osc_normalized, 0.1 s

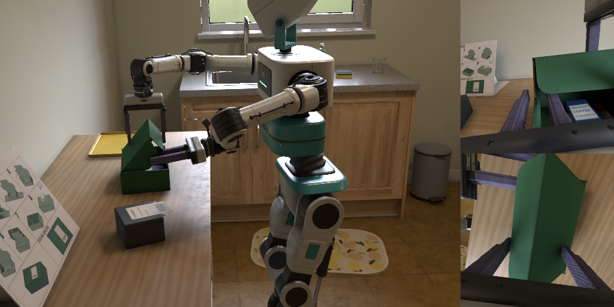R 564 -38 132, 1 0 -100, 100 0 1, 108. L 546 109 116, 99 3 -12, 3 -100 3, 35. Base. Camera 562 1748 727, -15 -93 -35, -98 17 -2

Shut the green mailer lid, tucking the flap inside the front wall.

[0.000, 0.000, 0.000, 0.000, 0.000, 0.000, -0.54, -0.101, 0.092, 0.021, -0.013, -0.004, 0.015, 0.45, 0.000, 0.000, 0.000]
